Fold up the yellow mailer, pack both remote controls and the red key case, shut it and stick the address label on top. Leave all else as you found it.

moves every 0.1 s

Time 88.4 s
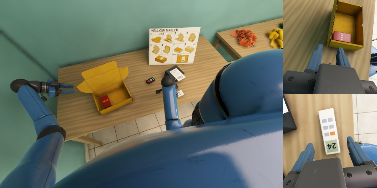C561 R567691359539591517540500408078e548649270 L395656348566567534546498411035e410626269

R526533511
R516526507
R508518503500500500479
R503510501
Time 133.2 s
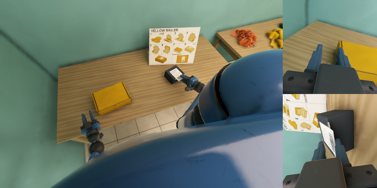C561 R583684393450537578520593469026e562646288 L418670312452512587587498548035e455639185

R500500500
hold
hold
R500499500
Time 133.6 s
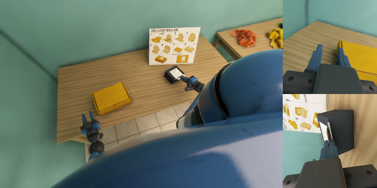C561 R583684393450537578520593469000e562646288 L418670312452512587587498548035e455639185

R500496500
R499491501
R498484502
R497478504
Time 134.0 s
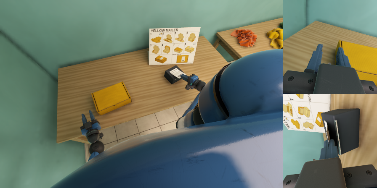C561 R582678394450537578520593469000e561646287 L418670312452512587587498548035e455639185

R497472503
R499468502
R501468498
R503471494
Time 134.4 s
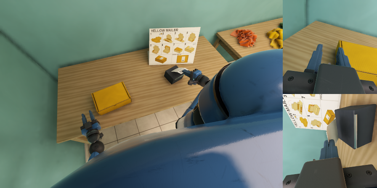C561 R582665394450537578520593468000e561646287 L418670312452512587587498548035e455639185

R503483495
R501494499
hold
hold
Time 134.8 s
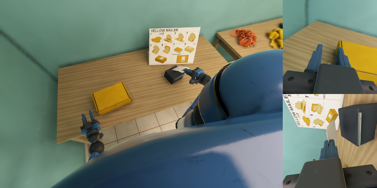C561 R583662393450537578520593469000e561646286 L418670312452512587587498548035e455639185

hold
hold
hold
R500499499
